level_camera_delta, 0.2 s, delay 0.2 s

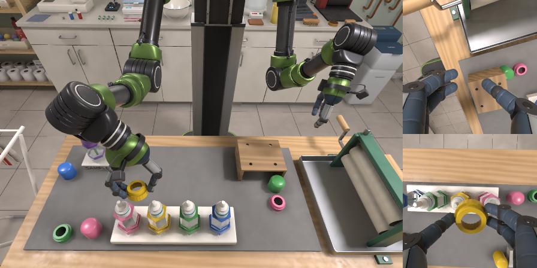R -146 499 262, 3 97 -24, -99 0 -12, 44, tips 0 -30 145, 12 30 146, -12 31 147. L 382 500 515, 0 100 0, -36 0 -93, 36, tips 0 27 145, 12 -27 147, -12 -26 147. Base. Camera 734, 1 75 66, 100 -2 0

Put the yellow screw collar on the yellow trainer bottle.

R537552489519471507485t500515496i500487497m500486497 L500500500500500500501t500500500i500500500m500500500
